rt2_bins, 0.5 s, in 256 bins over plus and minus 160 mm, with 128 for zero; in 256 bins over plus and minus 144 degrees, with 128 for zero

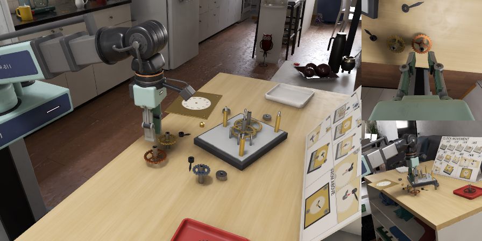R 617 70 95, 0 0 -100, 18 -98 0, 27. Base. Camera 996 -444 489, -44 75 -50, 87 50 -1

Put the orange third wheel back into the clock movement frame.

0 128 128 97 128 128 128 183 128 128 128
